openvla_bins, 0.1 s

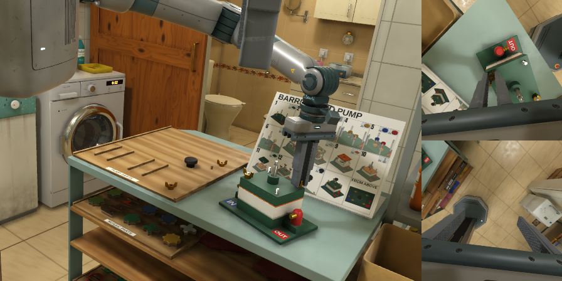R 39 -92 386, -12 94 32, -5 32 -95, 128. L 230 103 1042, -11 94 32, -91 3 -42, 15. Camera 530, 11 -94 -32

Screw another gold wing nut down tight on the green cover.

128 128 128 128 128 128 255 128 128 128 123 168 142 0
